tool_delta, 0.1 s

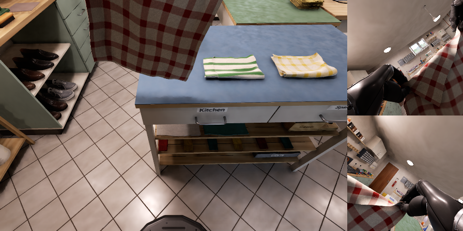R 143 -34 448, -17 64 75, -14 -77 63, 0, tips 16 38 125, 22 51 126, 3 49 126, -13 47 122, -28 49 109. L -150 17 446, 24 69 68, -23 72 -66, 0, tips 17 -43 122, 21 -58 125, 4 -57 124, -12 -54 122, -28 -56 110. Base. Head 0 46. Camera 1308, 0 79 62, 100 0 0

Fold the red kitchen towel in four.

R500500500500500500500t501517494i498490496m501495498l500500500 L500500500t499495498i500506498m500500500r500500500 B499500500
